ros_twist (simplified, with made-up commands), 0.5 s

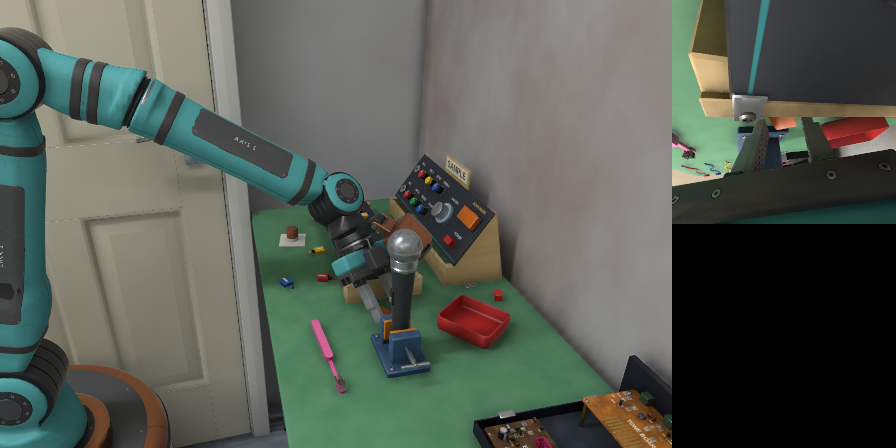R 766 45 21, 45 -46 -77, 72 70 0, 38. Camera 730 -729 571, -7 90 -44, 100 7 -1

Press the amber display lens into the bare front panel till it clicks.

twist: {linear: {x: 0.000, y: -0.001, z: 0.000}, angular: {x: 0.00, y: 0.00, z: 0.00}}
gripper: {position: 0.000}
